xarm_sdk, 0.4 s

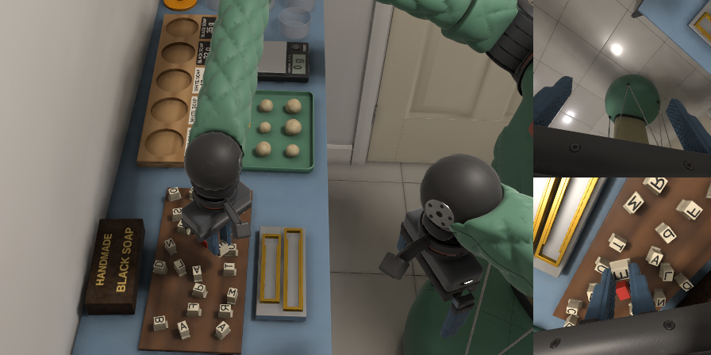R 798 -51 80, 0 0 -100, 93 37 0, 17. L 595 241 250, 0 0 -100, 0 -100 0, 110. Camera 974 611 1038, -24 -61 -76, -93 36 1
right.set_servo_cartesian([797.6, -51.2, 80.5, 179.7, 0.0, 111.9])
right.set_gripper_position(130)
left.set_servo_cartesian([594.7, 241.4, 250.3, -180.0, 0.1, 0.0])
left.set_gripper_position(850)

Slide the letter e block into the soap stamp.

right.set_servo_cartesian([716.1, -60.4, 80.0, 179.9, -0.1, 76.7])
right.set_gripper_position(0)
left.set_servo_cartesian([594.7, 241.4, 250.3, -179.9, 0.1, 0.0])
